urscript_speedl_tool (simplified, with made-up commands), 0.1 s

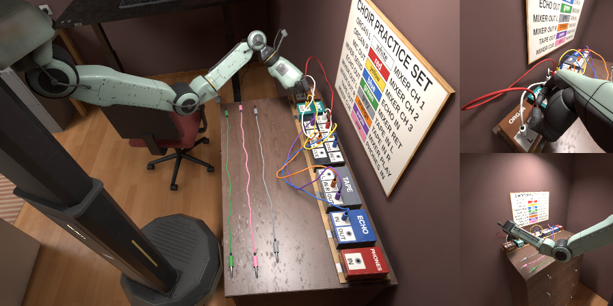R 209 699 906, 50 84 20, 38 0 -93, 0, tips 22 43 128, 24 69 130, 8 54 75, -14 51 67. Base. Camera 797, -9 76 65, 99 12 0

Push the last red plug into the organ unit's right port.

speedl(in_tool([-0.002, 0.000, 0.006, 0.00, 0.00, 0.00]), a=5)
rq_move(255)
set_thumb([0.000, 0.000, 0.000])
set_index([0.000, 0.000, 0.000])
set_middle([0.000, 0.000, 0.000])
set_ring([0.000, 0.000, 0.000])
set_base([0.000, 0.000, 0.00])
